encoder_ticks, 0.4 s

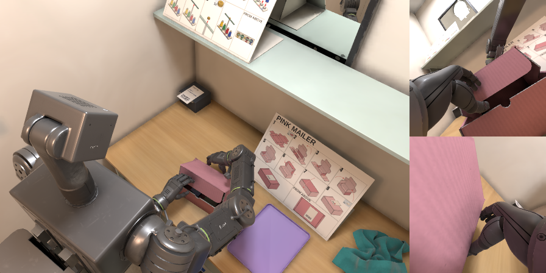R joints 49 9 -57 44 85 -59 -73, 566 -16 915, 0 5 -100, 8 100 5, 71, tips 9 -1 105, 16 82 106, 4 83 106, -10 84 102, -23 83 89. L joints -13 13 -45 101 -99 -38 108, 413 8 968, 77 -19 -60, -62 0 -79, 36, tips 13 -14 105, 18 -65 105, 3 -61 105, -11 -64 102, -23 -66 92. Torso joints 902. Base. Camera -95 -419 2052, 53 37 -77, 57 -82 0
2611,2152,1401,2546,3010,1379,1221,71,9,-1,105,16,82,106,4,83,106,-10,84,102,-23,83,89,1895,2194,1541,3201,921,1615,3273,36,13,-14,105,18,-65,105,3,-61,105,-11,-64,102,-23,-66,92,902,0,0,2048

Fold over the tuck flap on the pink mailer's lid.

2609,2154,1401,2550,3009,1380,1223,70,13,0,105,18,81,106,4,83,106,-10,84,102,-23,83,89,1912,2199,1546,3443,1554,1454,2707,37,13,-14,104,18,-65,105,3,-64,105,-11,-66,103,-23,-67,92,902,0,0,2048
